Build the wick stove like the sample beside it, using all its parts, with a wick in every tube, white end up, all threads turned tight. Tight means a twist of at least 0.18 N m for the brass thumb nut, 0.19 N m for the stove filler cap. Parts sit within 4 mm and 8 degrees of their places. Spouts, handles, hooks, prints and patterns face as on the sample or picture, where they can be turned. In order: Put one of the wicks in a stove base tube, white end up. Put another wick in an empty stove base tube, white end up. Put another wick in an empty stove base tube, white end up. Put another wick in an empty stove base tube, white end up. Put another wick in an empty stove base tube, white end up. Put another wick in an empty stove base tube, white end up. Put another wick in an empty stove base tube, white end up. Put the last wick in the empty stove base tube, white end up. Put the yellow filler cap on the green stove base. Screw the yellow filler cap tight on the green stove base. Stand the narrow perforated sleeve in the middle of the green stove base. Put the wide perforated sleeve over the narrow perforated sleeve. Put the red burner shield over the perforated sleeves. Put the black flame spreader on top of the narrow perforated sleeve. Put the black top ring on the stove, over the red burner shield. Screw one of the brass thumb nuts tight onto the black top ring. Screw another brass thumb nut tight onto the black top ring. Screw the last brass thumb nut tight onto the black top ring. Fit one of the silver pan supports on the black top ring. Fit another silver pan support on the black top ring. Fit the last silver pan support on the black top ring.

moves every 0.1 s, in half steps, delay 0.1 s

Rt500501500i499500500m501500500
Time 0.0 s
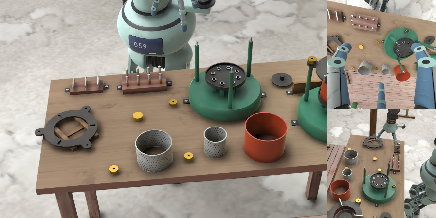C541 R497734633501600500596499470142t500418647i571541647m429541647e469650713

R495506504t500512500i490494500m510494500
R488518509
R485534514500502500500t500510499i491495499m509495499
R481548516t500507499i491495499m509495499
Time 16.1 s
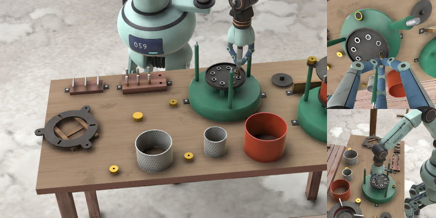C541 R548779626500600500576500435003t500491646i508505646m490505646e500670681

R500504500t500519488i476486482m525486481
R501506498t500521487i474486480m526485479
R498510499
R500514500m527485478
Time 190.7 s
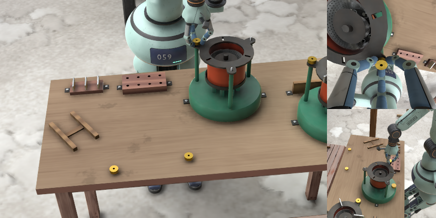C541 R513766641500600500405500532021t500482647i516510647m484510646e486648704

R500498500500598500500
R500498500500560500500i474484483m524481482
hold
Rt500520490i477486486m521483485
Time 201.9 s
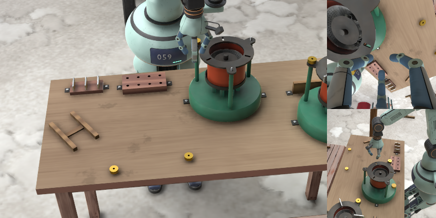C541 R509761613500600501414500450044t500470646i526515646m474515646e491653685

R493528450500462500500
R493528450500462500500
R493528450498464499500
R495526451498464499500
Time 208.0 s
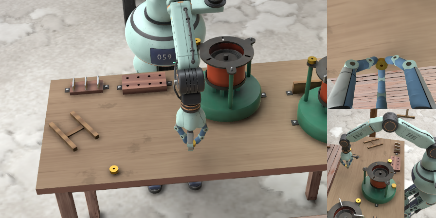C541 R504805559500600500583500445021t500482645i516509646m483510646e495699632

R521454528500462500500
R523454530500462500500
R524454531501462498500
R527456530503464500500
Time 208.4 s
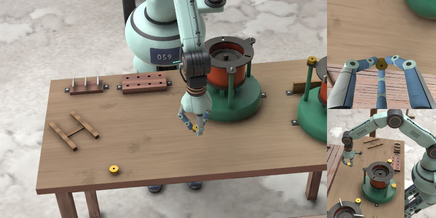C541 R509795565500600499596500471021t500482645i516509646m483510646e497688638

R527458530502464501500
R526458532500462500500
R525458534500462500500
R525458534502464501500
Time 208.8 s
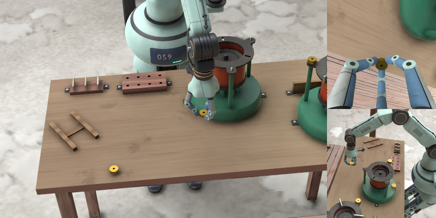C541 R515786572500600499600500499021t500482645i516509646m483510646e499680645

R526458532503464500500
R528458533501462498500
R526458532500462500500
R526460532500464500500
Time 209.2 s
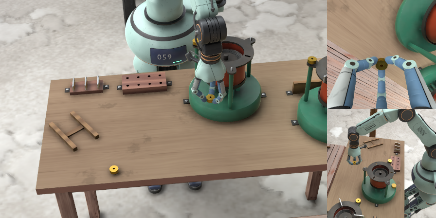C541 R521777579500600500596500528021t500482645i516509646m483510646e500673652

R526460532500464500500t500513494i481492490m518488489
R526460532502464501500
R526458532503462500500
R526458532501462498500
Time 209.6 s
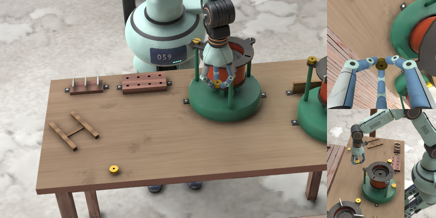C541 R526768586500600500585501553021t500482645i516509646m483510646e501667660

R525458534500462500500
R526460535502464501500
R528462533500464500500
R529464534501462498500
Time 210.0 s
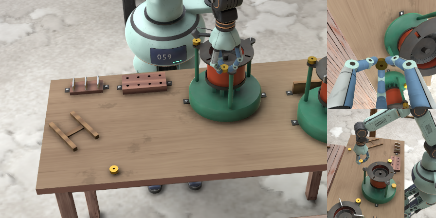C541 R532759594500600500566500575021t500482645i516509646m483510646e501662667

R529468537503464500500
R526488532500468500500
R518516523500474500500
R510526513501484498500
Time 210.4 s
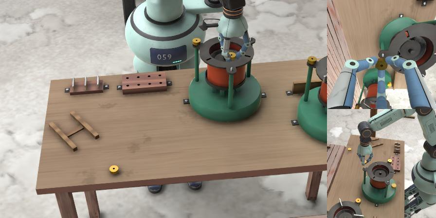C541 R538754601500600499544501590021t500482645i516509646m483510646e501659673

R505516504i482491490m519490489
hold
hold
R497514498
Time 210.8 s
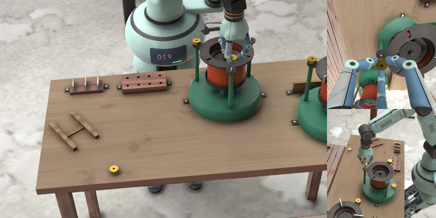C541 R539757602501600500539500592021t500482645i516509646m483510646e502659673

R496528495
R498528496
R498520499
R499516502
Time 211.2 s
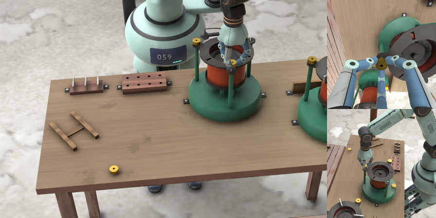C541 R539762601501600500539500592021t500482645i516509646m483510646e503660671

R500514500
R500510500
R500508500
hold
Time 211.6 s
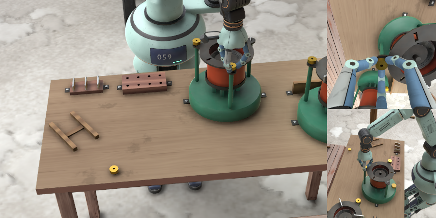C541 R539765602501600500539500592021t500482645i516509646m483510646e503661670

hold
R500502500499544502500t500516492i479489487m522487486
R500502500499590502500t500518490i476488485m524486484
R500500500500604500500m524485484
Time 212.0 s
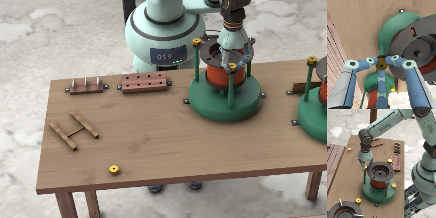C541 R539765602500600499559500581021t500482645i516509646m483510646e503661670

R500500500500606500500
R502500501500606500500i475489485
R502500501500606500500
R502500501500606500500
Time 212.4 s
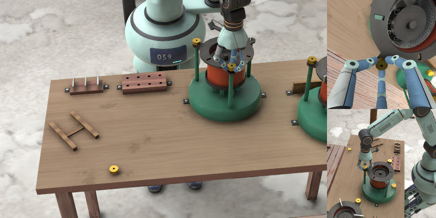C541 R539765602500600500599500514021t500482645i516509646m483510645e503661670

R502500501500606500500
R502500501500606500500
R503500500500606500500
R501500498500606500500
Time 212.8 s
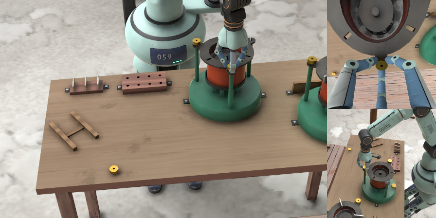C541 R539765602500600500579500438021t500482645i516509646m483510645e503661670

R501500498500606500500
R501500498500604500500
R501500498499606502500
R501500498499608502500
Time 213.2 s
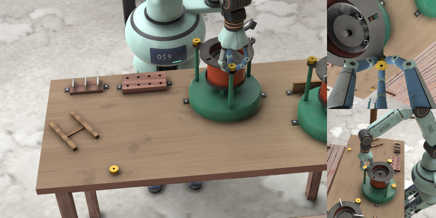C541 R539765602500600500509500400021t500482645i516509646m483510645e503661670

R501500498498606499500
R501500498498606499500
R501500498500606500500
R500500497500606500500
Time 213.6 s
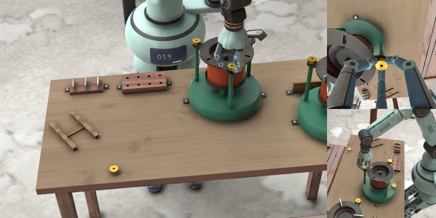C541 R539765602500600500435500424021t500482645i516509646m483510646e503661670

R500500497500606500500
R498500499500604500500
R498500499499604502500
R498500499499606502500
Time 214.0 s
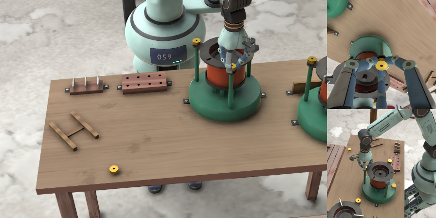C541 R539765601500600500400500494021t500482645i515509645m483510646e504661669

R498500499500608500500
R498500499500606500500
R498500499499598502500
R500500500499560502500t500517491i475490485
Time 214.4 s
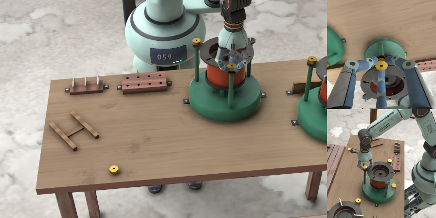C541 R539765601500600500427500568021t500482645i515509645m483510646e503661669

R500500500500520500500
hold
hold
Rt500509496i487494493m513492493
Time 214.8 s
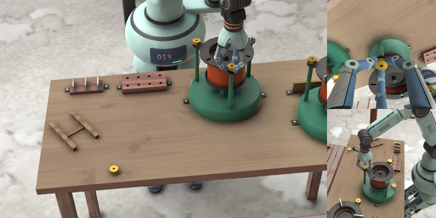C541 R539765601500600500440500580021t500482645i515509646m483510646e503661669

R500500500500498500500t500499500i500499500m501500500
R500500500500494500500t500498500i502501500m498501500
R502500501500484500500t500496500i503502500m497502500
R502500501500450500500t500494500i506504500m495503500
R500500503500414500500t500493500i507504500
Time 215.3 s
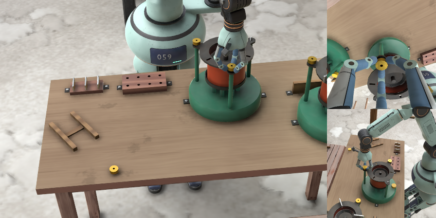C541 R539765601500600500435500576027t500479645i518511646m480511646e504661669

R499500502500400500500t500496501i505502501
R500500500500398500500t500498501
R500500500501396498500
R500500500501396498500
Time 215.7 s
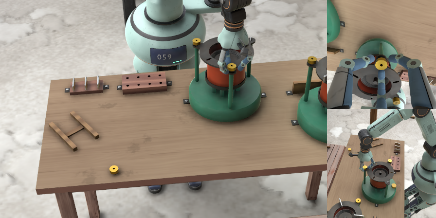C541 R539765602500600500401500515039t500473646i524514647m476514646e503661670

R500500500500394500500
R500500500500396500500
R500500500500398500500
R500500500500396500500
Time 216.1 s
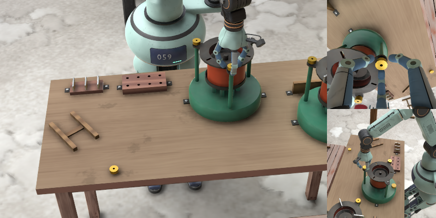C541 R539765602500600500420500440039t500473646i524514647m476514646e503661670

R500500500502396501500
R500500500502398501500
R500500500500398500500
R500500500501396498500
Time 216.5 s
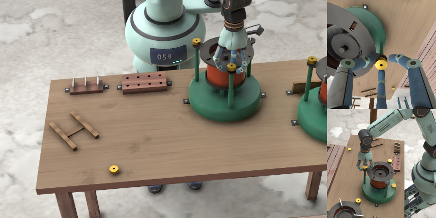C541 R539765602500600500486500401039t500473646i524514647m476514646e503661670

R500500500503394500500
R500500500500398500500
R500500500500398500500
R500500500500394500500
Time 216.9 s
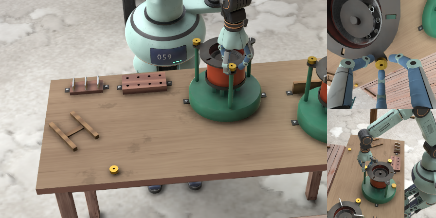C541 R539765602500600500559500420039t500473646i524514647m476514646e503661670

R500500500500396500500
R500500500500398500500
R500500500500396500500
R500500500502394501500
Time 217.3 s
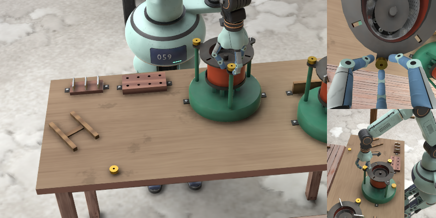C541 R539765602500600500599500486039t500473646i524514647m476514646e503661670

R500500500502396501500
R500500500500396500500
R500500500500396500500
R500500500500398500500
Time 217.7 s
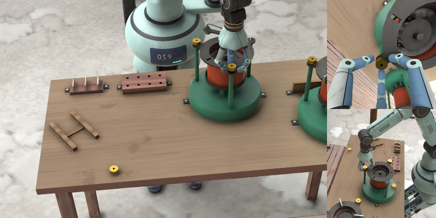C541 R539765602500600500579500561039t500473646i524514647m476514646e503661670

R500500500500396500500
R500500500500396500500
R500500500501396498500
R500500500501406498500
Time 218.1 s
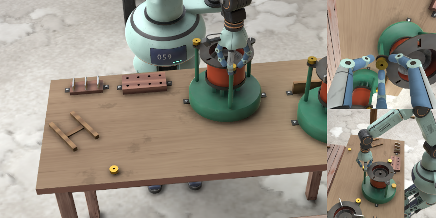C541 R539765602500600500512500599039t500473646i524514647m476514646e503661670

R500500500500438500500
hold
hold
hold
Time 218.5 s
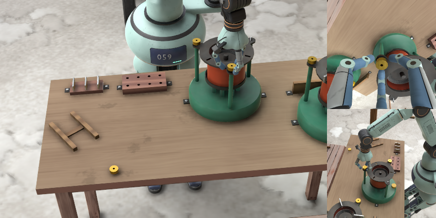C541 R539765602500600500467500594039t500473646i524514647m476514646e503661670

Rt500505500i495497499m503498500
R500500500500502500500i495497499
R500500500500504500500t500505500i495498500m503498500
R500500500500504500500t500505500i496498500m504498500
R500500500500504500500t500504500i496498500
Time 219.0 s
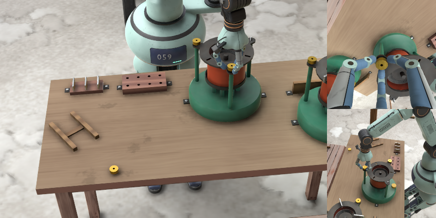C541 R539765602500600500468500595030t500478646i520511646m479512646e503661670

R500500500500512500500t500505500i496498500m504498500
R500500500500548500500t500499500i501500500m504498500
R500500500500584500500t500504498i494497497m505497498
R500500500500600500500t500513494i483491491m514491492
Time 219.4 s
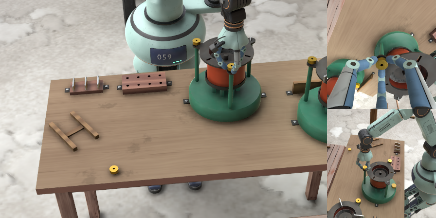C541 R539765602500600500485500599025t500480647i518510647m482511647e503661670

R500500500500604500500t500521490i475486485m522486486
R500500500500604500500t500521488i474486483m523485484
R500500500500602500500
R500500500500604500500t500520489
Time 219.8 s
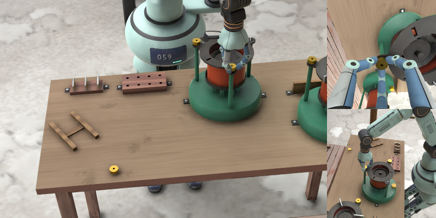C541 R539766601500600500558500581021t500482646i517510646m484510646e503661670

R500498500500606500500
R502498501500604500500m522486485
R502498501499602502500
R502498501499604502500
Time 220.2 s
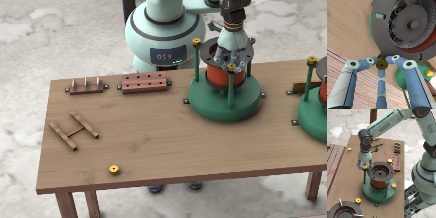C541 R539766601500600500599500515021t500482646i517510646m484509645e503661670

R502498501500604500500
R500498500500604500500
R501498498498604499500
R503498500498604499500
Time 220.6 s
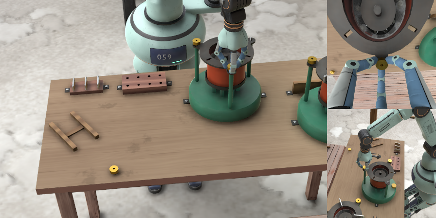C541 R539766602500600500580500441021t500482646i516510646m483509645e503661670

R503498500500604500500
R501498498500604500500i476485484m523487485
R501498498499602502500
R501498498497604500500
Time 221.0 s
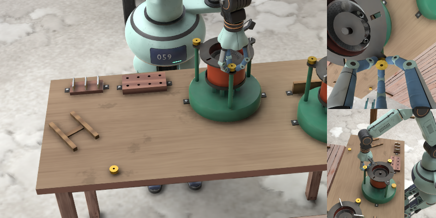C541 R539766602500600500515500401021t500482646i516510646m483509645e503661670

R501498498498604499500
R501498498500602500500
R501498498500602500500
R501498498497604500500
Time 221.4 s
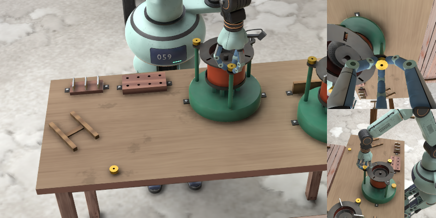C541 R539766602500600500440500420021t500482646i517509646m484509645e504661670

R501498498497604500500
R500498497500606500500
R500498497500604500500
R500498497500602500500
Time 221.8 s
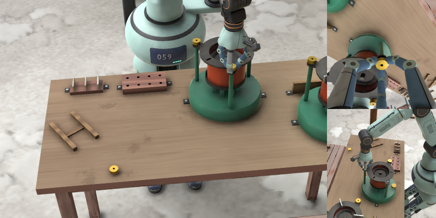C541 R539766602500600500401500487021t500482646i516509646m483509645e503661670

R498498499500602500500
R498498499499606502500
R498498499499598502500
R498498499500562500500
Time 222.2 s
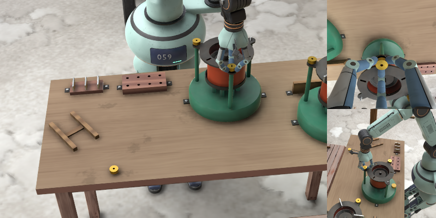C541 R539766602500600500420500560021t500482646i516509646m483509645e503661670

R498498499500520500500
hold
hold
Rt500510495i487492493m512493494
